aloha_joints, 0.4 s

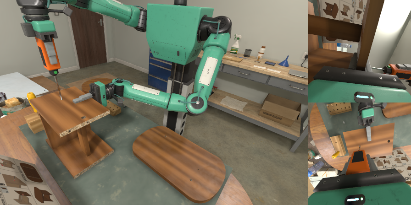R joints 108 17 -104 59 -70 92 -134, 738 -124 587, -3 0 -100, 9 100 0, 42. L joints 43 9 -69 89 -44 -63 -8, 711 -63 414, 100 -9 0, 0 0 100, 16. Torso joints 812. Base. Camera 988 479 772, -71 -46 -53, -58 81 6
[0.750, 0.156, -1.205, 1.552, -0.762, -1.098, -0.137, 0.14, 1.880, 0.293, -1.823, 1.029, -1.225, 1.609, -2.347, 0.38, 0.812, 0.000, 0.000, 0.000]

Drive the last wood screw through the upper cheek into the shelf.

[0.749, 0.156, -1.206, 1.553, -0.768, -1.097, -0.133, 0.00, 1.880, 0.293, -1.823, 1.029, -1.225, 1.609, -2.346, 0.29, 0.812, 0.000, 0.000, 0.000]
